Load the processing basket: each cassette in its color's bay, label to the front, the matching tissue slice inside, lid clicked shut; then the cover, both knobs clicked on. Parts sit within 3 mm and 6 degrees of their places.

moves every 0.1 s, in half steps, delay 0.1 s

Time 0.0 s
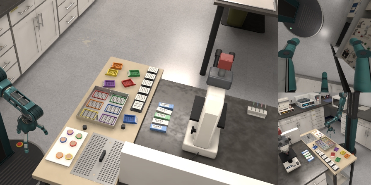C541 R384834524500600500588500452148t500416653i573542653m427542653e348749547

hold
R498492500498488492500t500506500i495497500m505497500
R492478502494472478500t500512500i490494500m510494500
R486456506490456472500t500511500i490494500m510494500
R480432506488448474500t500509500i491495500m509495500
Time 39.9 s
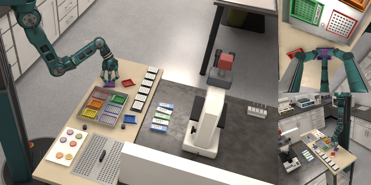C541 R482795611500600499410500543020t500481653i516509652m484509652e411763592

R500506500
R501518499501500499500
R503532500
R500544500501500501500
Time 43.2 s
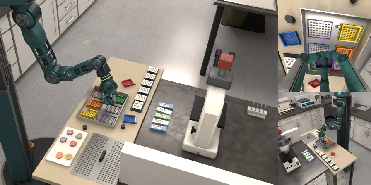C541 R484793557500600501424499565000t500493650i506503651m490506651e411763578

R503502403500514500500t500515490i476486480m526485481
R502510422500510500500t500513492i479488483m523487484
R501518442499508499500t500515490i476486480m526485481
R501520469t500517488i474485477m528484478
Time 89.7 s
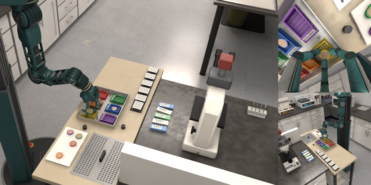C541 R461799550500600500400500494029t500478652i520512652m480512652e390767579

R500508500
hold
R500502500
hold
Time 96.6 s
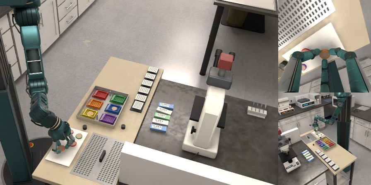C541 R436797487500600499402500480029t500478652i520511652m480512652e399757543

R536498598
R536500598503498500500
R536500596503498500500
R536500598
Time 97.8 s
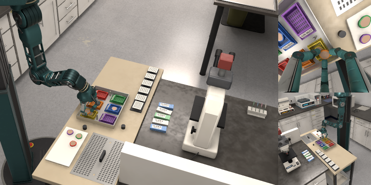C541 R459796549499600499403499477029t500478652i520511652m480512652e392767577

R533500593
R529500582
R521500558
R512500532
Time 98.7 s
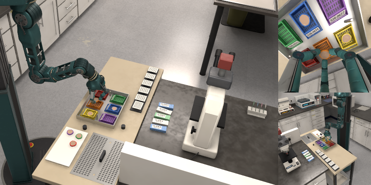C541 R466796570500600500403500476029t500478652i520511652m480512652e391767580

hold
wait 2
R500500500
R500508500
R500518500
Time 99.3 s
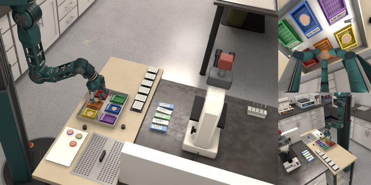C541 R466797570500600500403500475029t500478652i520511652m480512652e391767580

R499522501
R500520500
R500514500
hold
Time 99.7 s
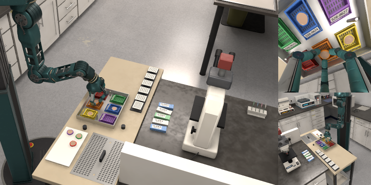C541 R466801570500600500403500475029t500478652i520511652m480512652e389767580

R500504500
hold
hold
hold
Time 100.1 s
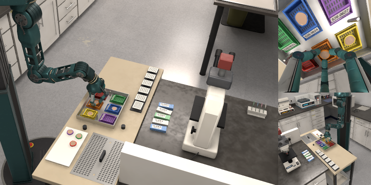C541 R466802570500600500403500475029t500478652i520511652m480512652e389767580

Rt500502499i497498499m503498499
R500498500t500500501i499500500m501500500
Rt500499500i501500500m499500500
R501496501t500498500i501501500m498501500
Rt500498499i502501499
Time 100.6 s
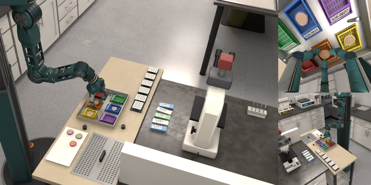C541 R466801570500600500403500475032t500476653i521512653m479512652e389767580

R500498500i502501500m498501500
Rt500498500m499500500
hold
hold
R498490496t500497500i503501500m498501500
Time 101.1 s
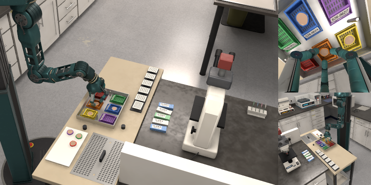C541 R466801570500600500403500475036t500474652i523513652m477513652e389767580

R494480489
R484474470500502500500m498501500
R476474449
R464484429500502500500
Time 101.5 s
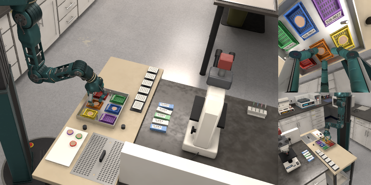C541 R464797566500600500403500476041t500471652i525514652m475514652e390767580

R458494418500502500500
R456500413
R458500412500502503500
R458500412500504503500
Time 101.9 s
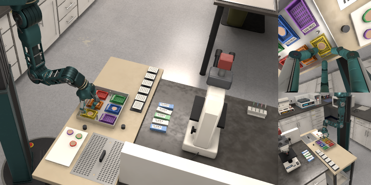C541 R455795548501600500403501477042t500471652i525515652m475515652e390767579

R456500413
R456500413
R456500413499502501500
R460500419
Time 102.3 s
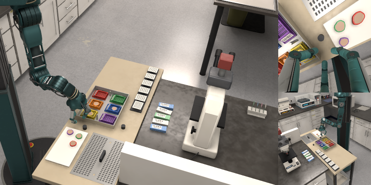C541 R446795530500600501402500479042t500471652i525515652m475515652e393766574

R464500429499502501500
R476500452
R487500472500502500500
hold
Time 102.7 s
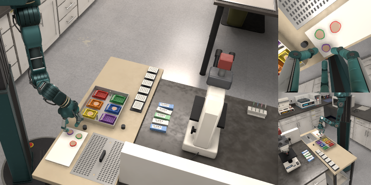C541 R440795517500600501402500480042t500471652i525515652m475515652e395765567

hold
R500500500
hold
hold
hold
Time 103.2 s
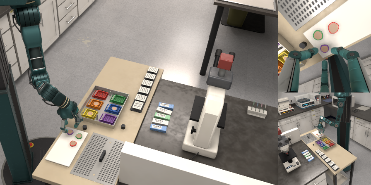C541 R439795516500600501402500481042t500471652i525515652m475515652e395765566

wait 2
R499502501
R500512500497500500500
R500524500
R501536501
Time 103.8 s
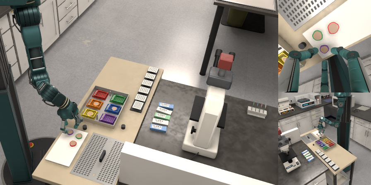C541 R439797516500600500402500481042t500471652i525515652m475515652e395765566

R501540501
R500532500
R500520500
hold
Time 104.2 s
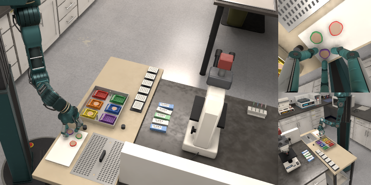C541 R439804516500600500402500481042t500471652i525515652m475515652e394766569

hold
Rt500502500i498499500m502499500
Rt500504500i496498500m504498500
Rt500504500
R500502500t500504500i496498500m504498500
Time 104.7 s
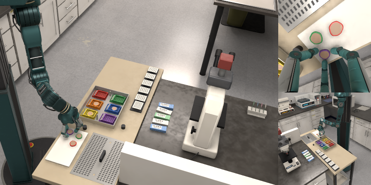C541 R440805516500600500402500481038t500473652i524514652m476514652e394766569

Rt500504500i496498500m504498500
Rt500504500i496498500
Rt500501500i499499500m501500500
Rt500503499i495497498m505497498
Rt500505498i493496497m507496497
Rt500506498i492496497m508496497
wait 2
R501488501
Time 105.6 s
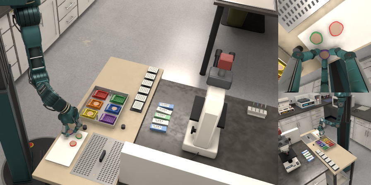C541 R440805516500600499402500481029t500477652i520511652m480511652e394766569

R507474504
R528454514500498500500
R549446530
R572462542500498500500
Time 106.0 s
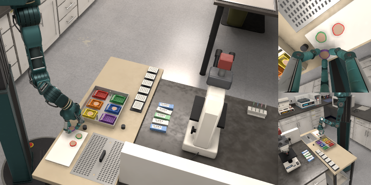C541 R443798518500600499402500480029t500477652i520511652m480511652e395766568

R587484550500498500500
R591496554500498500500
R593498555
R594500554501498499500
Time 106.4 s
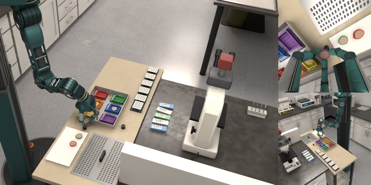C541 R461794529499600499402499479029t500477652i520511652m480511652e401765567

R593500552
R587504550500498497500
R579508546500496497500
R556508533
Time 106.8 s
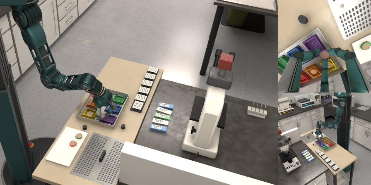C541 R480795540499600499403499477029t500477652i520511652m480511652e410763567

R531508519
R512506508
hold
R499500499500500500500
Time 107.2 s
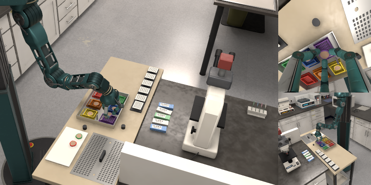C541 R487796543500600499403500476029t500477652i520511652m480511652e414761567

hold
R500500500
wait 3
R501502499
R501510499
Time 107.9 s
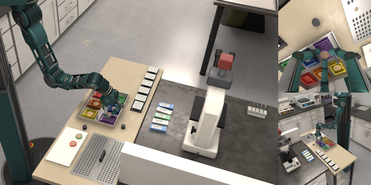C541 R487796543500600499403500476029t500477652i520511652m480511652e414761567

R501518499
R499520499
R499518499
R500514500
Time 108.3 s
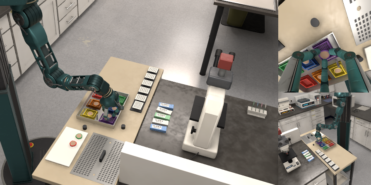C541 R487800543500600499403500476029t500477652i520511652m480511652e414762568

R501508501
R501504501
R500502500
hold
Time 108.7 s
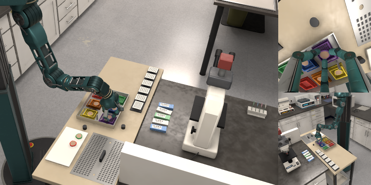C541 R487802543500600499403500476029t500477652i520511652m480511652e413762568

hold
Rt500503499i497498499m503498499
R500498500t500499500i499500500m501500500
Ri501500500m499500500
R500496500t500498500i501501500m499501500
Rt500498500i502501500m498501500
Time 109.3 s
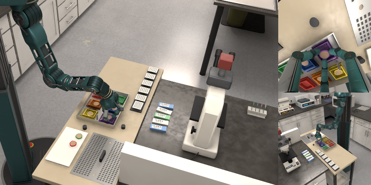C541 R487801543500600499403500476031t500476653i520512653m479512653e413762568

Rt500498500i502501500m498501500
R500498500t500498500
hold
Ri501501500
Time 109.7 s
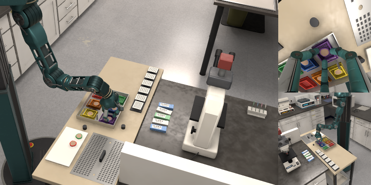C541 R487801543500600499403500476036t500474653i522513653m477513653e413762568

hold
R500498500t500498500i502501500m498501500
R497490497i502501500
R492482491m498501500
R477476474501498499500
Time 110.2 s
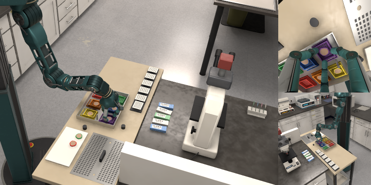C541 R486799543500600499403500476040t500471653i525514653m476514653e413762568

R460476457501496501500
R448484441501494501500
R440494431500494500500
R433500428500494500500
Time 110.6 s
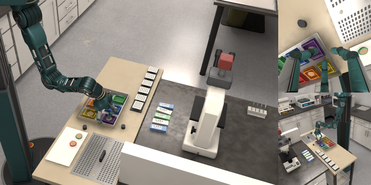C541 R478795533500600500404500473041t500471653i525514653m475515653e411762565

R433500428500494500500
R436500427501494501500
R436500427500494503500
R434500426499494501500
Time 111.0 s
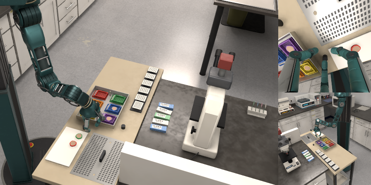C541 R464795517501600501405501469042t500471653i525514653m475515653e407762559

R436500427500494500500
R439500433500494500500
R447500440499496501500
R463500460499496501500
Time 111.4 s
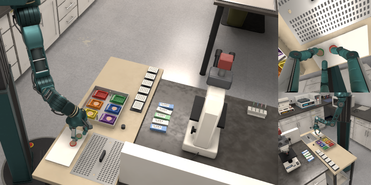C541 R450796502501600501406501465042t500471653i525514653m475515653e404760552

R480500477
hold
R499500499
hold
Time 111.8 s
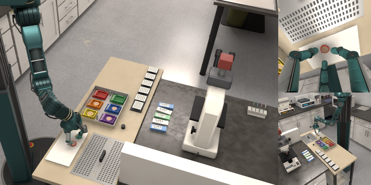C541 R447796498500600500407501463042t500471653i525514653m475515653e403759548

hold
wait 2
R500502500
R500510500
R499522501
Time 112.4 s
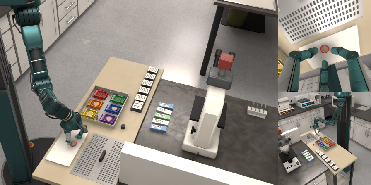C541 R446796498500600500407500463042t500471653i525514653m475515653e403759548

R499534501
R499542501
R500534500
R500520500
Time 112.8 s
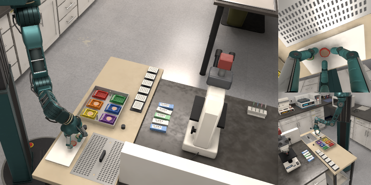C541 R446803498500600500407500463042t500471653i525514653m475515653e402760550

hold
hold
Rt500503500i498499500m502499500
Rt500505500i496497500m504498500
Rt500505500
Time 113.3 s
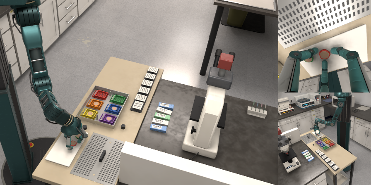C541 R446804498500600500407500464041t500472653i525514653m475514652e402760550

Rt500505500i496497500m504498500
Rt500505500i496497500m504498500
Rt500503500i496497500m504498500
Rt500503498i496498498m503498498
Rt500506497i493496496m507496496
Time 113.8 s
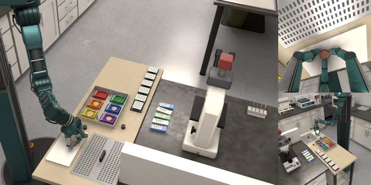C541 R446804498500600500407500464031t500477653i520512653m479512653e402760550

hold
hold
R502490504m506496498
R502476510
